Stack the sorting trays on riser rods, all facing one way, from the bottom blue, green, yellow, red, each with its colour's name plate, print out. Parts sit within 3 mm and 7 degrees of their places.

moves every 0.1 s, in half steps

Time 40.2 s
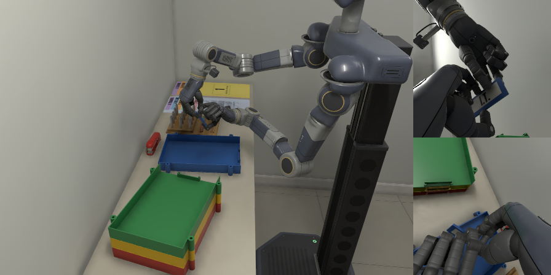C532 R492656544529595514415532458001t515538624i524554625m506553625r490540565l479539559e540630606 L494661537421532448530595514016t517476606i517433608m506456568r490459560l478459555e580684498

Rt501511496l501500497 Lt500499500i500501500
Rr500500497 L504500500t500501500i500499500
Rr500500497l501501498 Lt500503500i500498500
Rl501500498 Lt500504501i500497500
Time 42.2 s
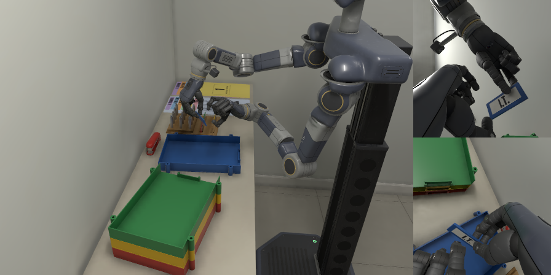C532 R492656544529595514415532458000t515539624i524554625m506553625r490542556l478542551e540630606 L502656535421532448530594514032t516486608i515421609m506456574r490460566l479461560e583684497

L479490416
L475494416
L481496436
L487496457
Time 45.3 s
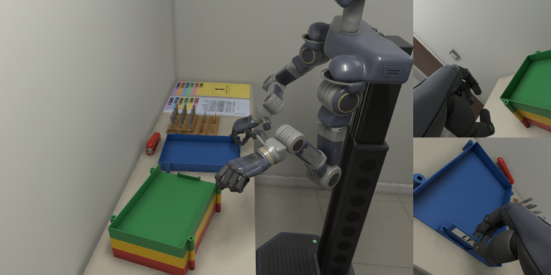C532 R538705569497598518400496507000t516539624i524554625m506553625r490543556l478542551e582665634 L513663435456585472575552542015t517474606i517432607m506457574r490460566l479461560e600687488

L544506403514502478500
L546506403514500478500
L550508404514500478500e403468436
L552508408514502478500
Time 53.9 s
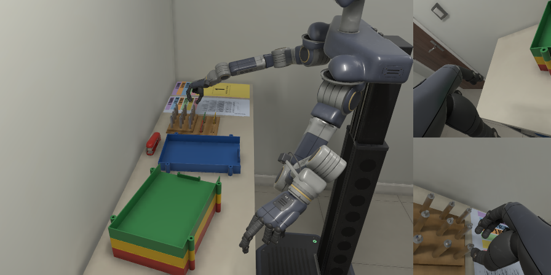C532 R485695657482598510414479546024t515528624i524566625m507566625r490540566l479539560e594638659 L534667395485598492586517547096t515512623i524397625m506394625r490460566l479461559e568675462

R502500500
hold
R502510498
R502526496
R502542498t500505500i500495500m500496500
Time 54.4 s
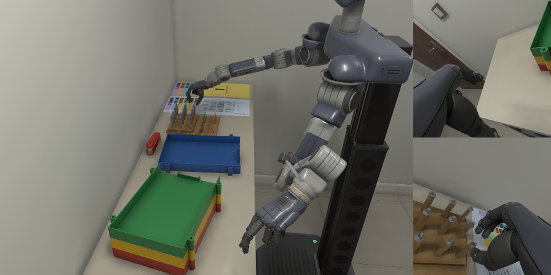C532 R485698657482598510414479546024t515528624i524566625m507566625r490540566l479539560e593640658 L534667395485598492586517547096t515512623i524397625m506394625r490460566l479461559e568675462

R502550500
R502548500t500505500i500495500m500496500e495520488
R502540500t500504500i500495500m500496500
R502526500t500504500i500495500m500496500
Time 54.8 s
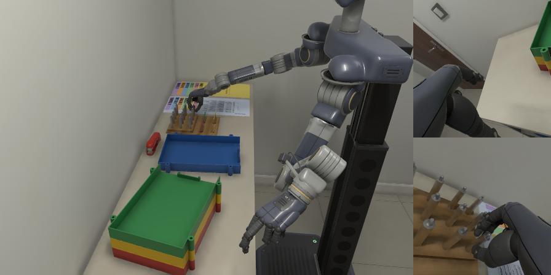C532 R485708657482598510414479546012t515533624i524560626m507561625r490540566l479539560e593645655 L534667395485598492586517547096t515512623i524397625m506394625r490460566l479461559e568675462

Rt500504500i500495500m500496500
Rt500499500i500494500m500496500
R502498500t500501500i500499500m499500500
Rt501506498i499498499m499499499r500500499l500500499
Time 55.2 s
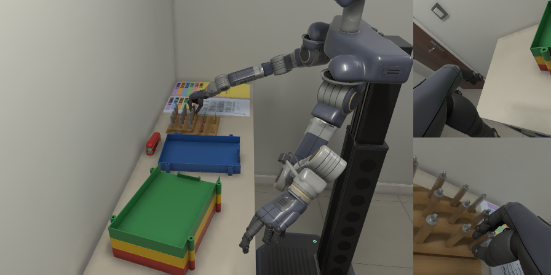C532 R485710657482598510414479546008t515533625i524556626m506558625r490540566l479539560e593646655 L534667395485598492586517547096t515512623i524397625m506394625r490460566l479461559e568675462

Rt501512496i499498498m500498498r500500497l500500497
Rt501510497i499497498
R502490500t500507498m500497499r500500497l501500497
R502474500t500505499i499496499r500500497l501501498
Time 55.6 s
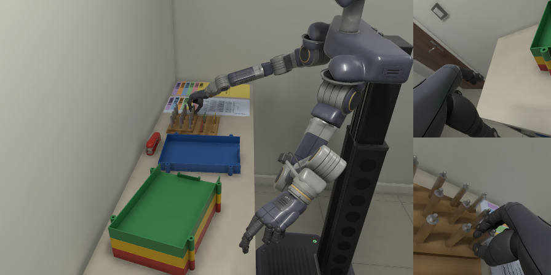C532 R485709657482598510414479546006t515536624i524557625m506559625r490540563l479539556e593646655 L534667395485598492586517547096t515512623i524397625m506394625r490460566l479461559e568675462

R502452498l500500498
R501432494500498500500t501506498r500500497l500500498e498462518
R498418484e494450521
R497412468500498498500
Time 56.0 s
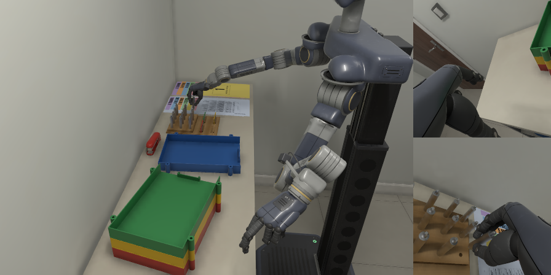C532 R484696655482598510413479545006t515536624i524556625m506559625r491540560l479540554e593639658 L534667395485598492586517547096t515512623i524397625m506394625r490460566l479461559e568675462

R490426445500496498500t501507498r499501498l500501499
R485458419
R482484403m500497499l500501499e450502481
R481496399498498500500r500501499l500501499e443504476
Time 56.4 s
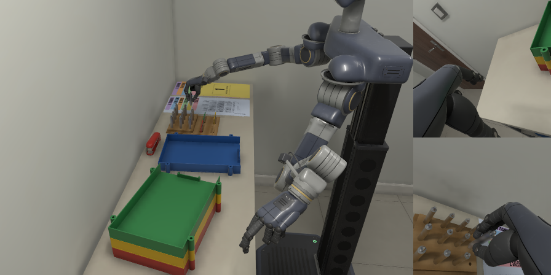C532 R481686639482598509412480544006t515536624i524556625m506559625r490541558l478541553e586635657 L534667395485598492586517547096t515512623i524397625m506394625r490460566l479461559e568675462

R481498399498496498500l500501499e440506470
R481500397t501508498i499496499m500496499r500501499e438508464
R481500397500498500500e435506459
R481504399500498500500e437508455
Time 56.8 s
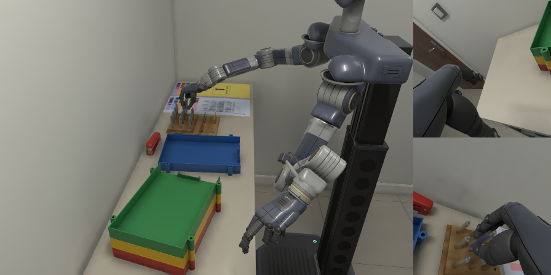C532 R477686617483598508411481542006t515536624i523556626m506559625r490542557l478542552e573637650 L534667395485598492586517547096t515512623i524397625m506394625r490460566l479461559e568675462

R481508401500496500500m500496498r500501499l500500499e438508448
R483510399e440508444
R483510399500498500500e441506438
R481510399t500509497e443502434
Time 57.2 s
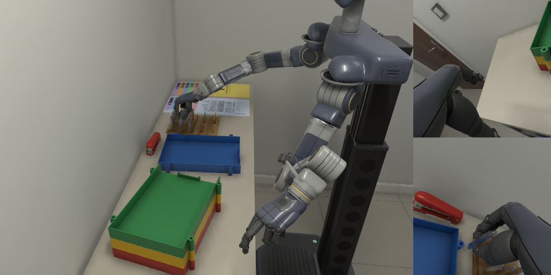C532 R472688595483598508410481540006t515536624i523556626m506558625r490543556l478542551e560638638 L534667395485599492586517547096t515512623i524397625m506394625r490460566l479461559e568675462

R481510401500496500500i499495498
R481510401
R481510401498498500500e455502420
R481510401498498500500t501509497e459496416
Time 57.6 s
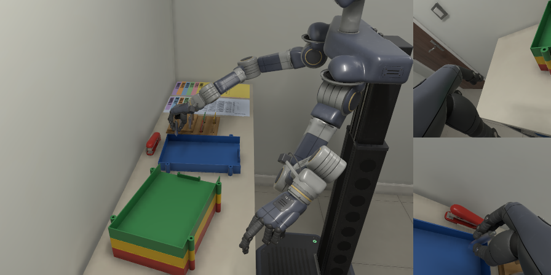C532 R467691573484598507409482539006t514536624i523556625m506558625r490543556l478542551e549639622 L534667395485599492586517547096t515512623i524397625m506394625r490460566l479461559e568675462

R481510401500496500500e464496411
R483510401e470496407
R484510403498498500500e476494406
R484510405498498500500
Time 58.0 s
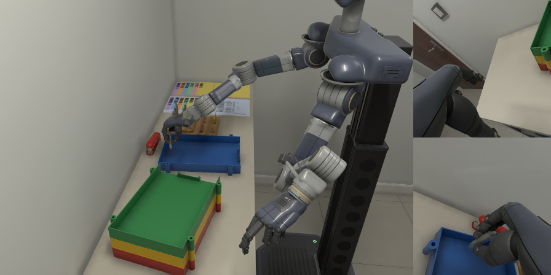C532 R463693551484599507409483537006t514536624i523556625m506558625r490543556l478542551e542638602 L534667395485599492586517547096t515512623i524397625m506394625r490460566l479461559e568675462

R486514423
R493520452500498500500
R498520480
hold
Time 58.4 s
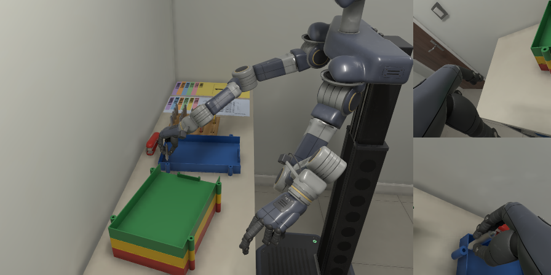C532 R461697538485599507408483536006t514536624i523556625m506558625r490543556l478542551e541638588 L534667395485599492586517547096t515512623i524397625m506394625r490460566l479461559e568675462

R502500502
hold
hold
R504508500
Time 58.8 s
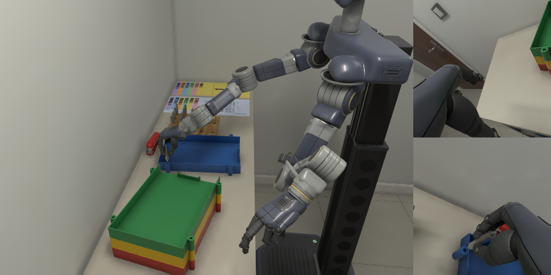C532 R460698538484599506408483536006t514536624i523556625m506558625r490543556l478542551e541638588 L534667395485599492586517547096t515512623i524397625m506394625r490460566l479461559e568675462

R504516500502500500500
R504518502
R502516502
R502516502
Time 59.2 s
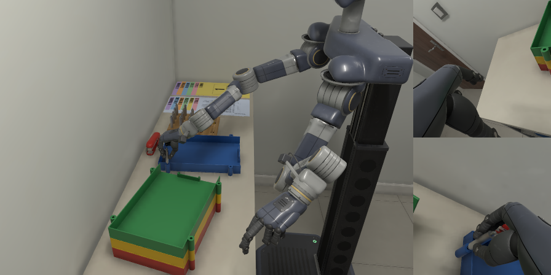C532 R461701538485599507408483536006t514536624i523556625m506558625r490543556l478542551e542640586 L534667395485599492586517547096t515512623i524397625m506394625r490460566l479461559e568675462

R502518502
hold
hold
hold
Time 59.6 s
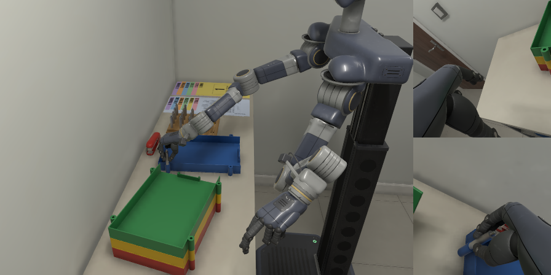C532 R461704538484599507408483536006t514536624i523556625m506559625r490543556l478542551e543641585 L534667395485598492586517547096t515512623i524397625m506394625r490460566l479461559e568675462

R502500502t501507498i500497499
R502498500t500502500i500499500m500499500
Rt500499500i500501500m500501500
R502496502t500498500i499502500m500502500
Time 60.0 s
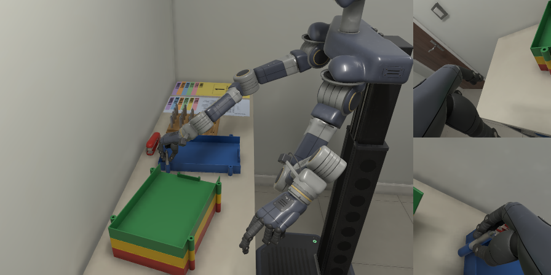C532 R461704538485599507408483536007t514535624i524556626m506559625r490543556l478542551e543641585 L534667395485599492586517547096t515512623i524397625m506394625r490460566l479461559e568675462

R502480502t500497500i500503500m500503500
R502458502t500496500i500504500m500504500e493482511
R502440502t500494500i500508500m500506500r500499502l501498504e489472513
R503434508t501495500m500504500r500498506l500499503e488468517
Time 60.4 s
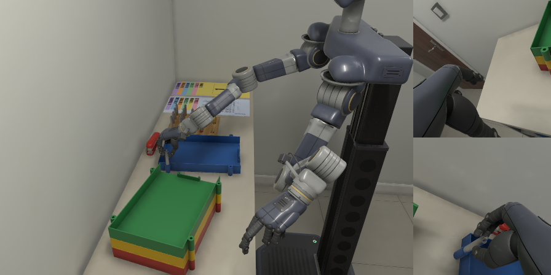C532 R460696538484599507408483536017t514531624i523561625m506564625r490542557l478541552e541637587 L534667395485599492586517547096t515512623i524397625m506394625r490460566l479461559e568675462

R506442538r500500505l501498506
R509460569r500499503l500500503
R512480597500500502500r500500502l500500503
R514496609r500500502l500500502e521510598
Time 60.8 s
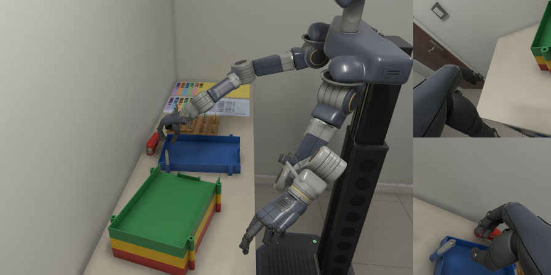C532 R462687551484598507408482536023t515528624i523566625m506566625r490541562l478540557e541635602 L534667395485599492586517547096t515512623i524397625m506394625r490460566l479461559e568675462

R514504613r500500502e529508597
R514504611r500500502e534508591
R514502611r500500502l501500501e539508584
R514502611500500502500r500500502e545506580
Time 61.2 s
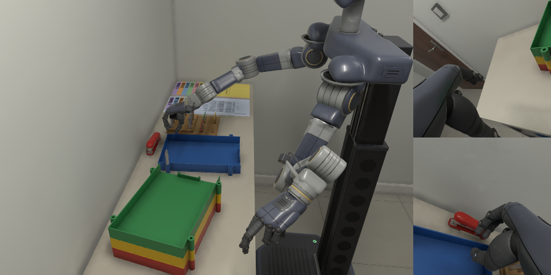C532 R464688575483598507408482535023t515528624i523566626m506566625r490541565l478539559e549637623 L534667395485599492586517547096t515512623i524397625m506394625r490460566l479461559e567675462

R514504611r500499501e548504575
R516504611r500499501e552504569
R514502613e553502563
R514502611e554502557
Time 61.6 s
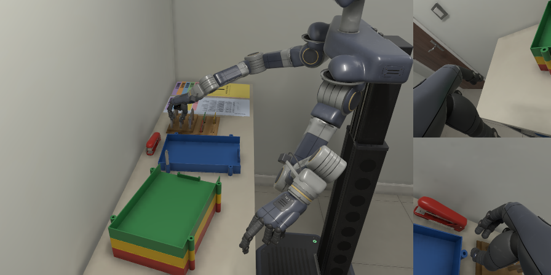C532 R467689599482598507408481535023t515528624i523566626m506566625r490540566l479539559e560638639 L534667395485599492586517547096t515512623i524397625m506394625r490460566l479461559e568675462

R514504611e554498553
R514504611500500502500e553496547
R512502611e553494541
R514502611e548492535
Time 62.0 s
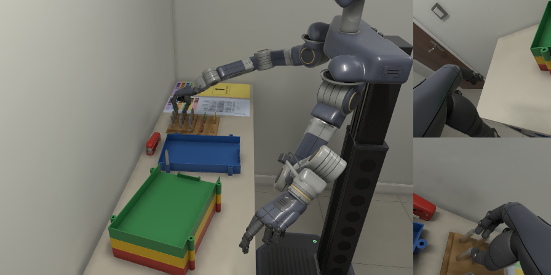C532 R470690624482598507409480535023t515528624i523566626m506566625r490540566l479539559e573637649 L534667395485598492586517547096t515512623i524397625m506394625r490460566l479461559e568675462

R514502611e544488532
R514504611e541490526
R514502609500500502500e537490522
R513504603e528490517
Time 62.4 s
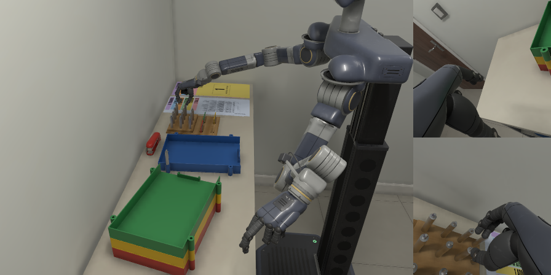C532 R472691648481598507409480535023t515528624i523566626m506566625r490540566l479539559e582635656 L534667395485598492586517547096t515512623i524397625m506394625r490460566l479461559e568675462

R510516571e515500506
R506524538e506506499
R503518514
R502506504
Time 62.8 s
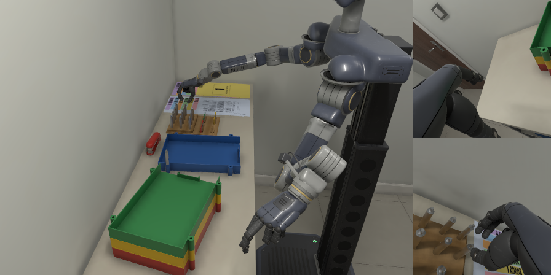C532 R473695659481598507409480535023t515528624i523566626m506566625r490540566l479539559e584635657 L534667395485598492586517547096t515512623i524397625m506394625r490460566l479461559e568675462

hold
hold
hold
hold
R502516498
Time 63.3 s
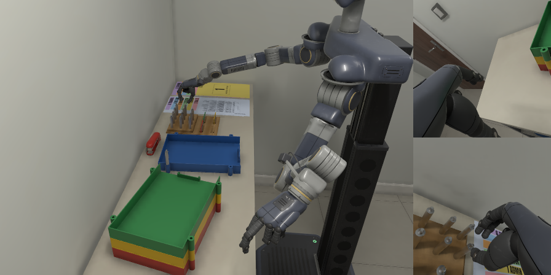C532 R473695659481598508409479535023t515528624i523566626m506566625r490540566l479539559e584636657 L534667395485598492586517547096t515512623i524397625m506394625r490460566l479461559e568675462

R504534496500500502500t500504500i500495500m500496500
R504548498t500505500m500495500
R502550500i500494500m500495500
R502544500t500504500i500494500m500495500
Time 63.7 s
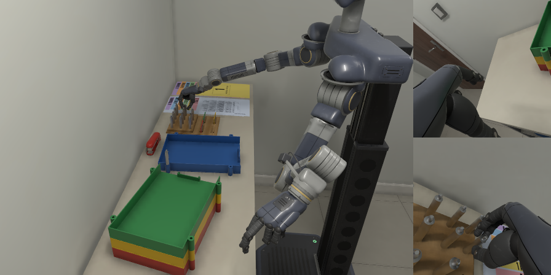C532 R473706659480598507409479535013t515532624i523560626m506561625r490540566l479539559e584641654 L534667395485598492586517547096t515512623i524397625m506394625r490460566l479461559e568675462

R502534500t500504500i500494500m500495500e491510491
R502518500t500504500i500494500m500495500e491504495
Rt499500500i500497500m500499500
Rt500504499i500498499m500498499r500500499
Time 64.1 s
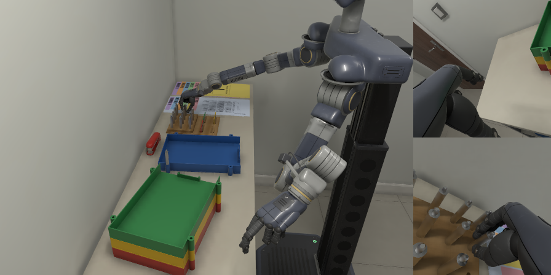C532 R473709658480598508409479535008t515533625i524556626m506558626r490540566l479539559e583643653 L534667395485598492586517547096t515512623i524397625m506394625r490460566l479461559e568675462

Rt501509497i499496498m500497498r500500497l500500498
Rt501511497i499496498m499496498
R502500500t501511497i499495498m499495498r500500497l501500497
R502498500t501510497r500500497
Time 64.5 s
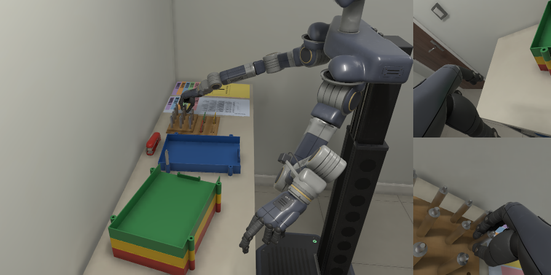C532 R473709658480598508409479535006t515536624i524555625m506558625r490540563l479540556e583643653 L534667395485598492586517547096t515512623i524397625m506394625r490460566l479461559e568675462

R502484500i499494498m500494498r500500497l501501498
R502466500r500500497l500500498
R504440496500496500500
R507420487500490500500i499495498r500500497l500500498e509452523
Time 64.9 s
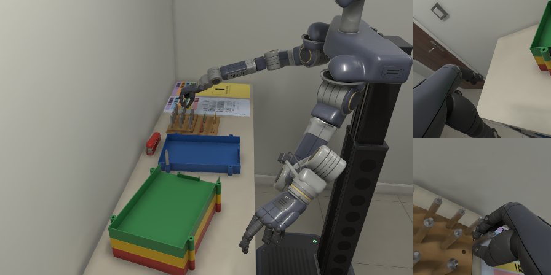C532 R474700658480598507408479533005t515535624i524555625m506557625r490540560l479540554e584640655 L534667395485598492586517547096t515512623i524397625m506394625r490460566l479461559e568675462

R513412474500484500500e513444527
R520416460500480498500
R529444435500480498500r499501499l500501498
R537474414500480498500
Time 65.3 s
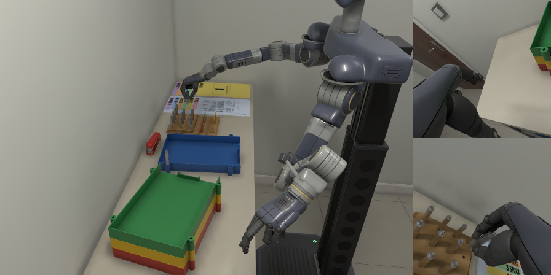C532 R478686646480598505404480520005t515535624i524554625m506557625r490540557l479541552e589630660 L534667395485598492586517547096t515512623i524397625m506394625r490460566l479461559e568675462

R542492405500480498500e521502506
R542498403498480500500r500501499l500501499e512502503
R542500403498480500500
R542502405500480498500
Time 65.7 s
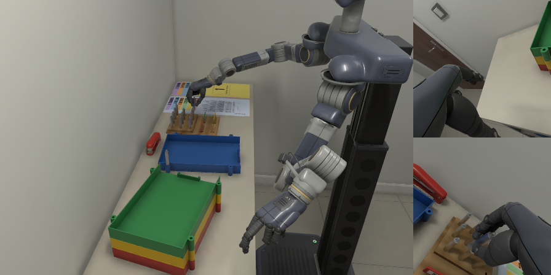C532 R487685625480598501402480505005t515535624i524554625m506557625r490541556l478542551e593632661 L534667395485598492586517547096t515512623i524397625m506394625r490460566l479461559e568675462

R542504405500480498500r500502499
R540506403500480498500e493518493
R542508403500482498500e487514491
R542510403500482500500e485516490
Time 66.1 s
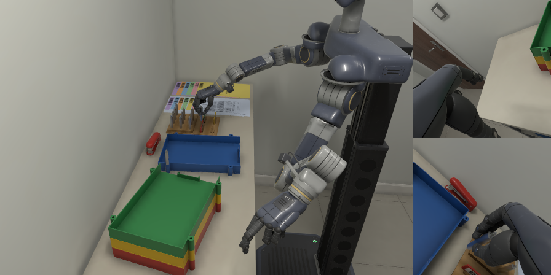C532 R496687604481598499402481491005t515535624i524554625m506557625r490543556l478542551e592636659 L534667395485599492586517547096t515512623i524397625m506394625r490460566l479461559e568675462

R542508405498480500500
R542508405498480498500
R542508405500480498500
R542510405500480498500e467524477
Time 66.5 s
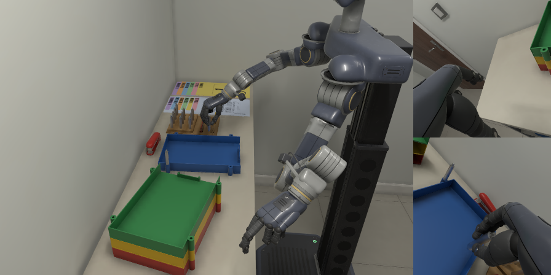C532 R505689583482598496405482477005t515535624i524554625m506557625r490543556l478542551e588641655 L534667395485598492586517547096t515512623i524397625m506394625r490460566l479461559e568675462

R542510405500480500500e463522474
R540510403500480500500e458524468
R540508405500482498500e456526463
R542508405500482498500e455526459
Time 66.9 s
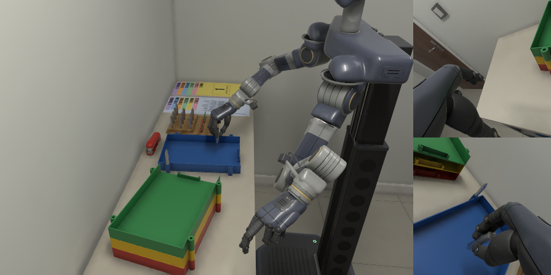C532 R514691562484598493409483463005t515535624i524554625m506557625r490543556l478542551e579647649 L534667395485598492586517547096t515512623i524397625m506394625r490460566l479461559e568675462

R542508405500480500500e455526455
R542510405500480500500e454524449
R542510407500482500500e454522445
R539510413500482500500
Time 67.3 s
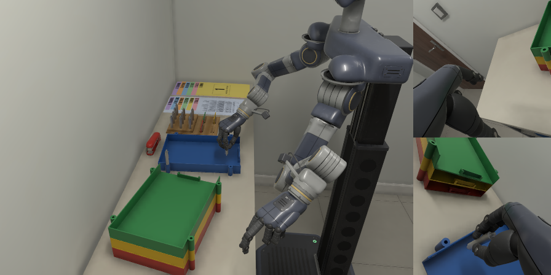C532 R522694541485599492415483450005t515535624i524554625m506557625r490543556l478542551e569652638 L534667395485598492586517547096t515512623i524397625m506394625r490460566l479461559e568675462

R528516439500486500500
R517522468
R509516489498498500500
hold
